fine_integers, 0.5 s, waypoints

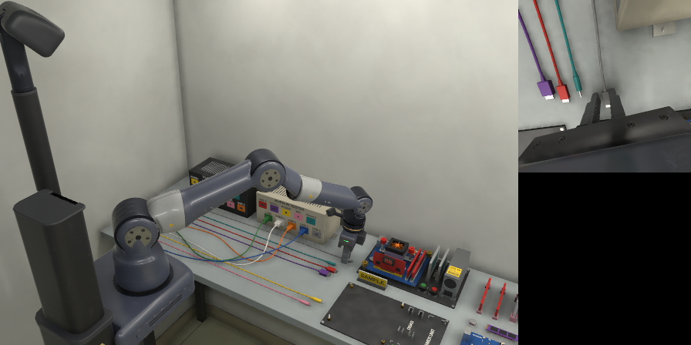R 565 -390 815, -1 9 -100, 99 12 1, 19. Base. Camera -652 -841 1825, 74 47 -48, 54 -84 -1
56520,-39022,81493,-20362,-23051,-994,1878,0,0,0

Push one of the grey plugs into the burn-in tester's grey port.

55744,-38568,81585,-21430,-25260,2694,1876,-6,-1,0
